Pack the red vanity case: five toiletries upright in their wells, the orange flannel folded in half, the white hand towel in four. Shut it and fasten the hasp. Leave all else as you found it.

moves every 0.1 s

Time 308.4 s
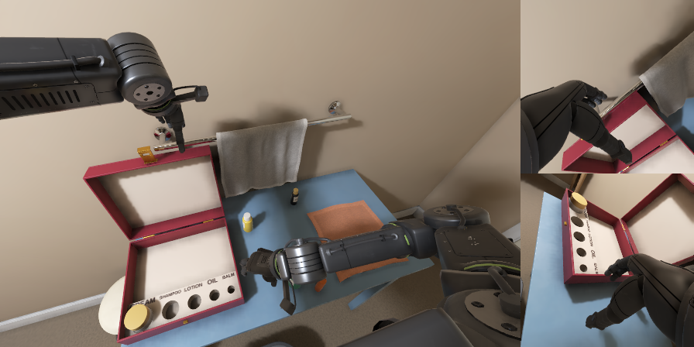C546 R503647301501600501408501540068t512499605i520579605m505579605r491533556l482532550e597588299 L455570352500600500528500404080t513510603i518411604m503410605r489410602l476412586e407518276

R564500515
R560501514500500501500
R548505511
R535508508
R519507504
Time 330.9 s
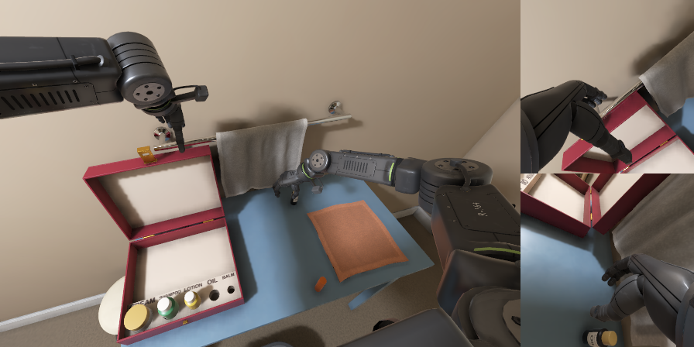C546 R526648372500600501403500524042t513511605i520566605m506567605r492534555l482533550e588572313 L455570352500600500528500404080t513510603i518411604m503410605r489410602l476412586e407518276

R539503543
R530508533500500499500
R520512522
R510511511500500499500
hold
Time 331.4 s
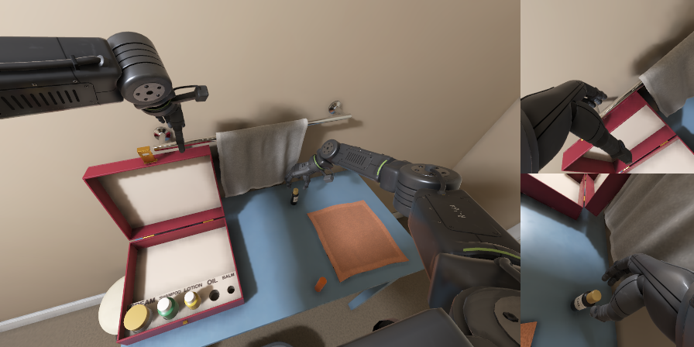C546 R536651384500600500403500524042t513511605i520566605m506567605r492534555l482533550e580578316 L455570352500600500528500404080t513510603i518411604m503410605r489410602l476412586e407518276

hold
hold
hold
hold
hold
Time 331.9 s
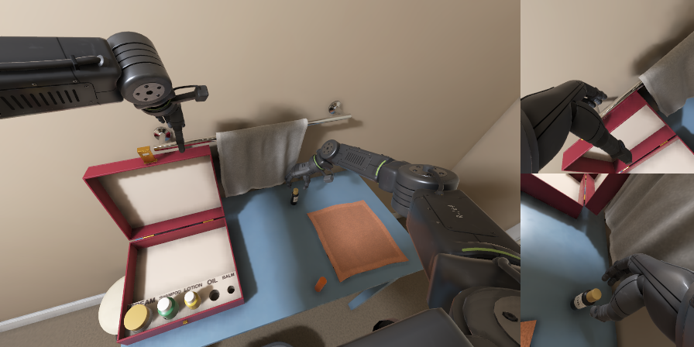C546 R536652384500600500403500524042t513511605i520566605m506567605r492534555l482533550e580578316 L455570352500600500528500404080t513510603i518411604m503410605r489410602l476412586e407518276

R498498498
hold
hold
hold
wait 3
R500506497t500502500i500498500m499498500e494501502
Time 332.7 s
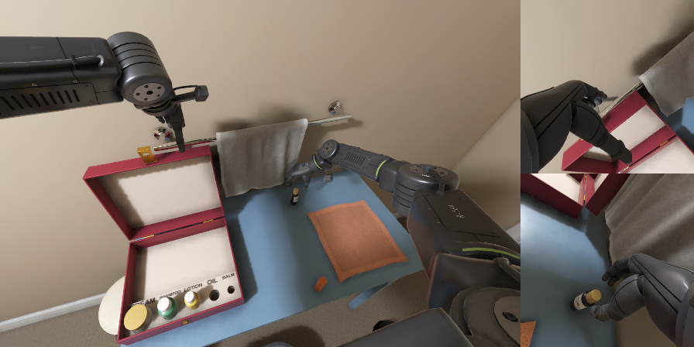C546 R536652384500600500403500524042t513511605i520566605m506567605r492534555l482533550e580578316 L455570352500600500528500404080t513510603i518411604m503410605r489410602l476412586e407518276

R500513496t500505500i500495500m499495500
R499518495t500505500i500495500m500495500
R499518495t500505500i500494500m500495500
R499512496t500505500i500494500m500495500
Rt500505500i500494500m500495500
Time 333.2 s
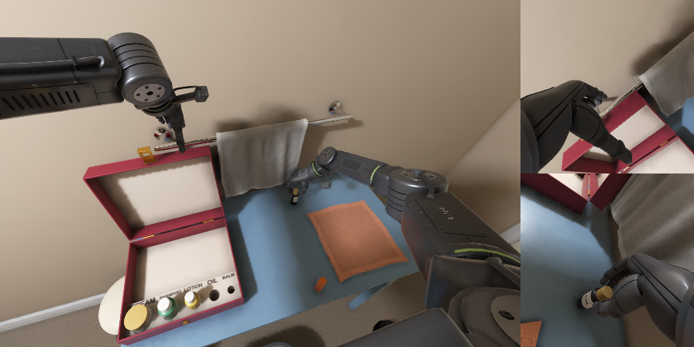C546 R536658383500600500403500524027t513519605i520558606m505559605r492534555l482533550e577581316 L455570352500600500528500404080t513510603i518411604m503410605r489410602l476412586e407518276

Rt500506500i500494500m500495500
Rt500506500i500494500m500495500
Rt500506500i500494500m500495500
Rt500506500i500494500m500495500
Rt500502500i500494500m500499500
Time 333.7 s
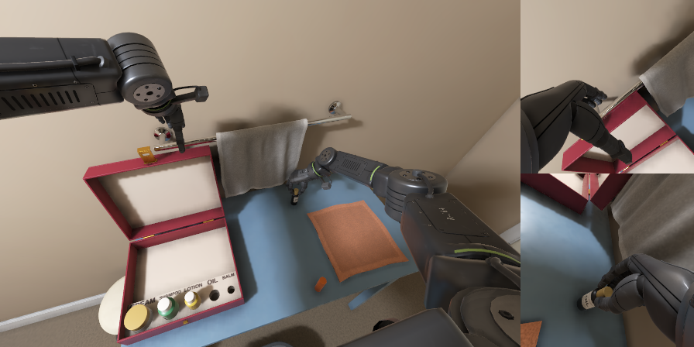C546 R536659383500600500403500524013t513525605i521549606m505553606r492534555l482533550e577581316 L455570352500600500528500404080t513510603i518411604m503410605r489410602l476412586e407518276

Rm500500499
Rt500512497i499495498m500495498
Rt501519494i498492497m500491497r500500497l500500498
Rt502519494
R500497498i498493497l500500498
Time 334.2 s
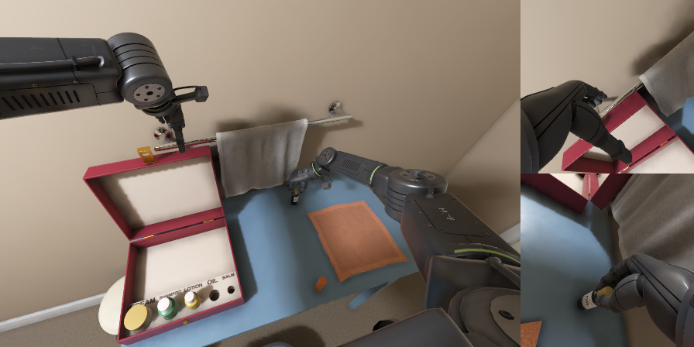C546 R536659382500600500403500524010t513527605i521547606m506553606r492534553l482533548e577581316 L455570352500600500528500404080t513510603i518411604m503410605r489410602l476412586e407518276

R500488498m499491497r500500498l500500498
R500475498i498493497m499490496r500500498
R498459497r500500498l501501498
R494448492
R484453479t502519493i498492497r500500498l500500498e528470495
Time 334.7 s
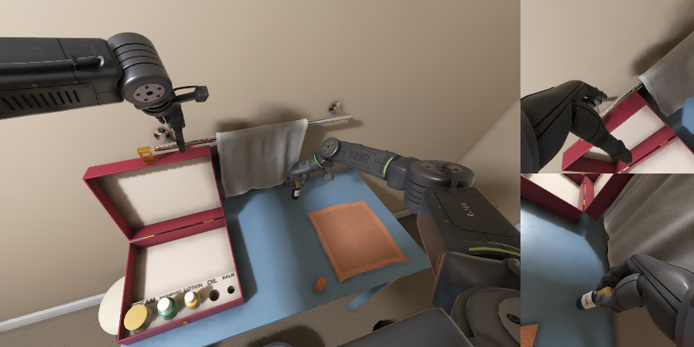C546 R535645381500600500403500524010t513527605i520546605m505553606r492534550l483534545e584575315 L455570352500600500528500404080t513510603i518411604m503410605r489410602l476412586e407518276

R473466464t502521492i498491496m500489495r500500498l500500498e526473493
R464482453t502522491i497490496m500488495r500501498
R460492447t502523491l500501499
R458497445r500501499
R458498444
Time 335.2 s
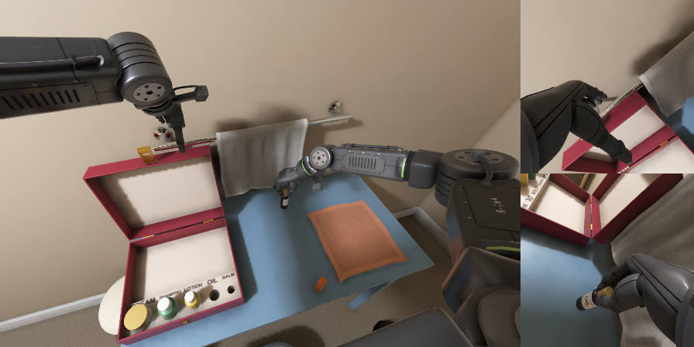C546 R520639362501600501403501524009t512528605i520546605m506553606r492535548l482535543e593566312 L455570352500600500528500404080t513510603i518411604m503410605r489410602l476412586e407518276

R457499444e497491504
R457499445
R457499445r499501499
R458499445
R458499445
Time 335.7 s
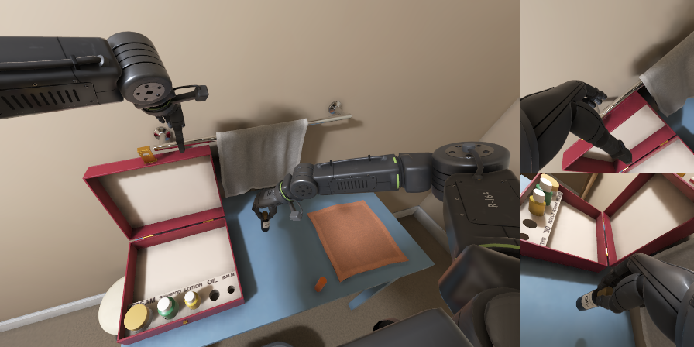C546 R503639340500600500403500524009t512528605i520546605m506553606r491536547l482535543e590564314 L455570352500600500528500404080t513510603i518411604m503410605r489410602l476412586e407518276

R458499445
R458499445
R458499445
R458499446
R458499446
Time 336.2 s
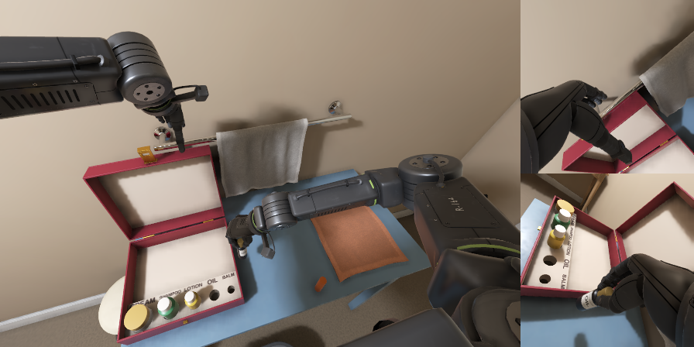C546 R485639317500600500403500524009t512528605i520546605m506553606r491536547l482535543e581573317 L455570352500600500528500404080t513510603i518411604m503410605r489410602l476412586e407518276

R459499446e458527506
R460500446e455526504
R462506450e456527501
R467513457
R478520470t503520492i498491496m499489495
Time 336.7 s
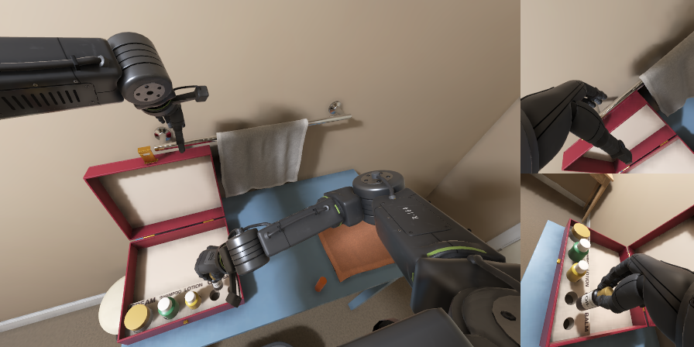C546 R469642297500600500403500524009t512528605i520546605m506553606r491536547l482535543e563585319 L455570352500600500528500404080t513510603i518411604m503410605r489410602l476412586e407518276

R488523483t503518494i499492497m499490496
R496518492t503520492m499489495
Rt502517494i498493497m499490496
hold
hold
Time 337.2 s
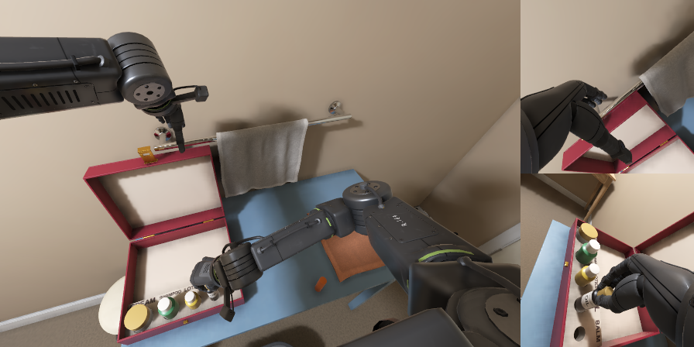C546 R467647294500600500403500524009t513528605i520547605m505553606r491536547l482535543e559591316 L455570352500600500528500404080t513510603i518411604m503410605r489410602l476412586e407518276

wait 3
R501500500
hold
R501500500
hold
hold
R501500499502500501500
R501501497505500502500
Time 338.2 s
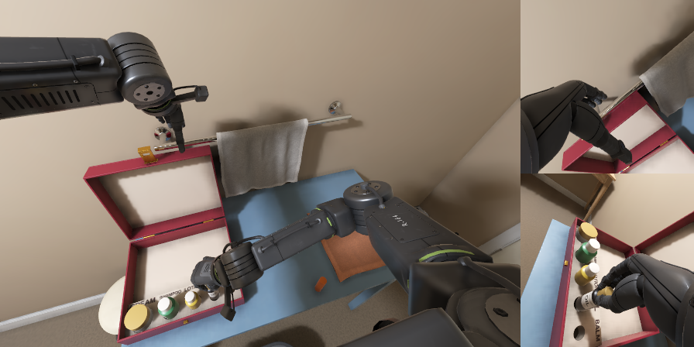C546 R467648295500600500403500524009t513528605i520547605m505553606r491536547l482535543e560591316 L455570352500600500528500404080t513510603i518411604m503410605r489410602l476412586e407518276

R501502496506500503500
R500504495506500503500
R500505496t500517494
R500507497503500501500
R500507498
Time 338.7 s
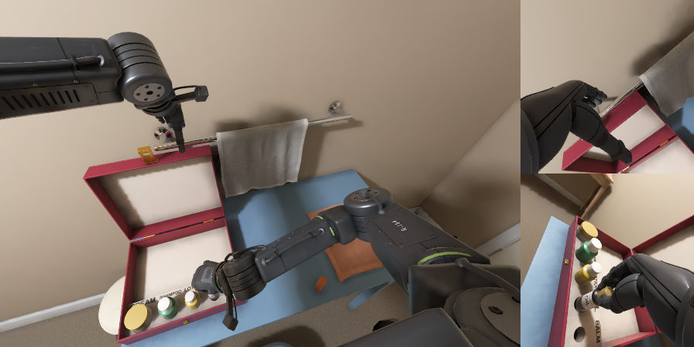C546 R467650294497600507403495524009t512528605i520547605m505553606r491536547l482535543e560594314 L455570352500600500528500404080t513510603i518411604m503410605r489410602l476412586e407518276

R500507499
R500507499
R501507499
R501507499
R501507499
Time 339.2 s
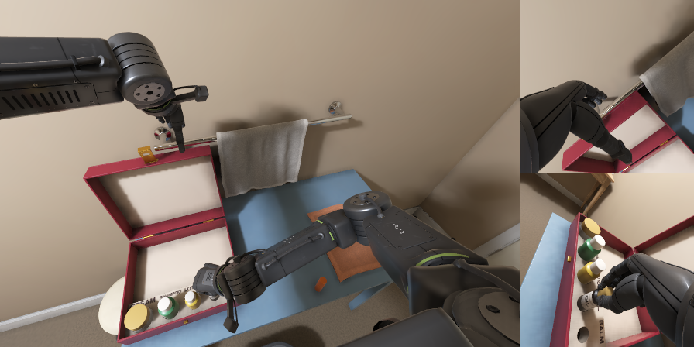C546 R467653294497600508403495524009t512528605i519547605m505553606r491536547l482535543e560596313 L455570352500600500528500404080t513510603i518411604m503410605r489410602l476412586e407518276

R500507499
R500507499
R500507499
R501507499e499500500
R501507499
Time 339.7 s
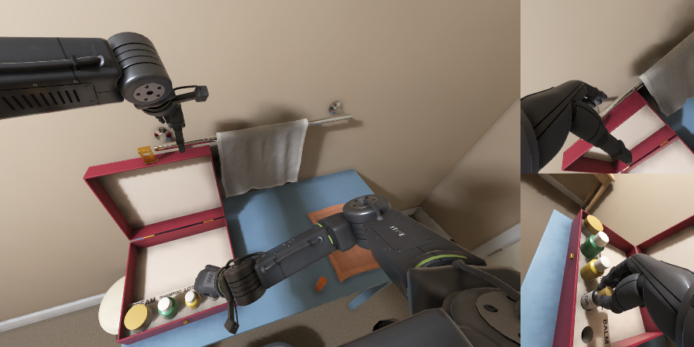C546 R467656294497600508403495524009t512528605i519547605m505553606r491536547l482535543e560597312 L455570352500600500528500404080t513510603i518411604m503410605r489410602l476412586e407518276

R501506499
R500505499
hold
Rt502518493i499491497m500488495
R500499499t502521492i498490496m500487494
hold
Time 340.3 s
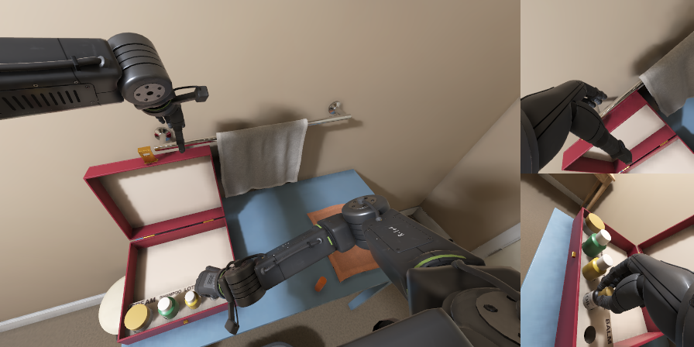C546 R467657294497600508403495524008t511528605i520545605m504553606r491536547l482535543e560597312 L455570353500600500528500404080t513510603i518411604m503410605r489410602l476412586e407518276

Ri498492497
hold
hold
hold
Rt502513496i499495498m500492497
R501499500t500502500i500499500m500498500
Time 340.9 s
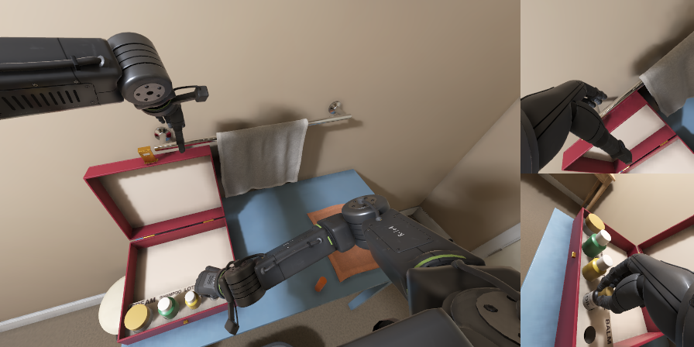C546 R467657293497600508403495524008t511528605i520545605m504554606r491536547l482535543e560597312 L455570352500600500528500404080t513510603i518411604m503410605r489410602l476412586e407518276

Rt500499500i500501500m500501500
R501497500t500499500i500502500m500501500
R501488499t500499499i500502499m500502499
R504478500t500498500i500503500m500502500
R519474501499500500500t501494499i500511500m500506499r500500501l500500501
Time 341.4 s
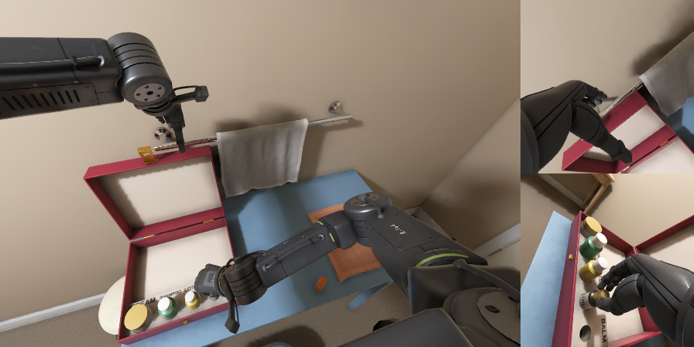C546 R468653294497600508403495524015t511525605i520548605m504557606r491536547l482535543e561596313 L455570352500600500528500404080t513510603i518411604m503410605r489410602l476412586e407518276

R537476504t501489500i500516501m500510500r500499503l501498503
R554485505498500500500t501488500i500516500m501511499r501497504l500498504e554476499
R563492506498500499500m501506499r500499505l500499502e562474492
R566497507498500499500m501501500l500500501e565471486
R567500507498500499500m500499500r500501503l501500501e566469479
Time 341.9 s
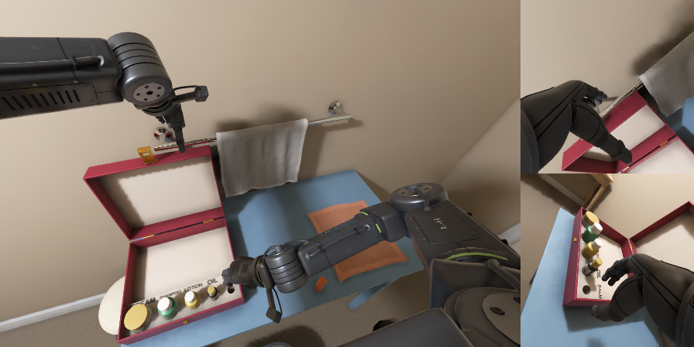C546 R491648296497600506403496524042t512512605i520566605m505567605r491534553l482533547e581587311 L455570352500600500528500404080t513510603i518411604m503410605r489410602l476412586e407518276

R567501507498500499500r500500502e564466474
R567501507498500499500r500500502l500500501e559463470
R567500507498500499500l500500501
R567500507498500498500l500500501
R567500507498500498500l500500501
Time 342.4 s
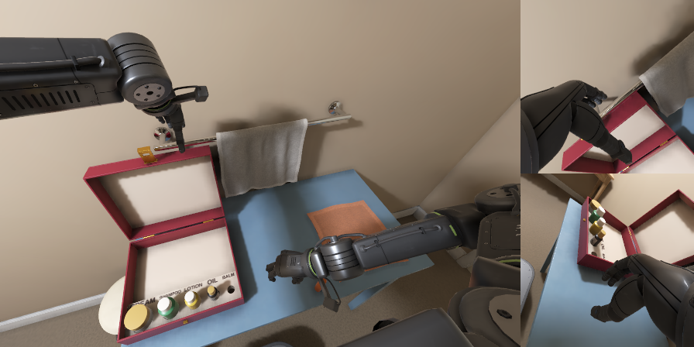C546 R516648299498600503403497524042t512512605i520566605m505567605r492534555l482533548e607572298 L455570352500600500528500404080t513510603i518411604m503410605r489410602l476412586e407518276

R566501507498500498500l500500501
R563504506498500499500l500500501
R557507506498500499500
R542513504l501500501
R526518503
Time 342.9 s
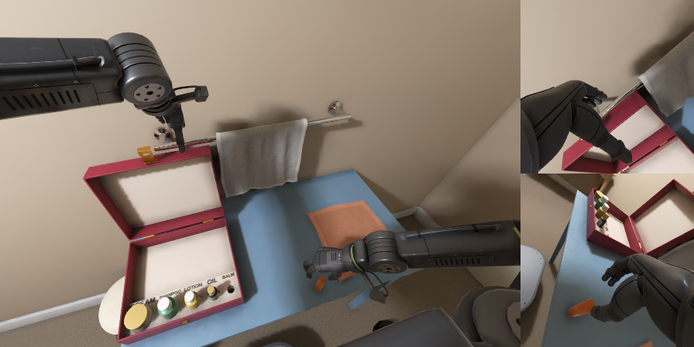C546 R542650302499600501403499524042t512512605i520566605m505567605r491534555l482533550e619559281 L455570353500600500528500404080t513510603i518411604m503410605r489410602l476412586e407518277

R512515501
hold
hold
hold
hold
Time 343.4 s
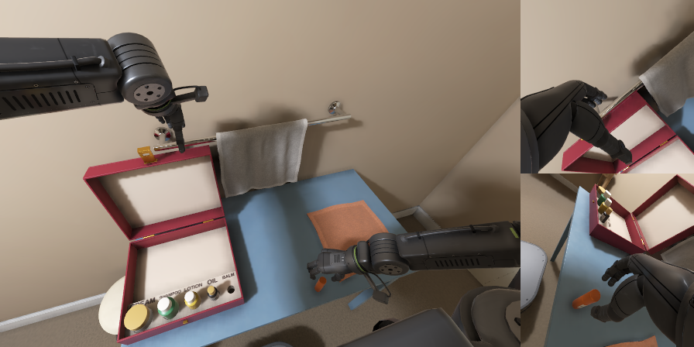C546 R545654303499600500403499524042t512512605i520566605m505567605r491534556l482533550e619560281 L455570353500600500528500404080t513510603i518411604m503410605r489410602l476412586e407518276

hold
R499500499
R498500498
hold
hold
hold
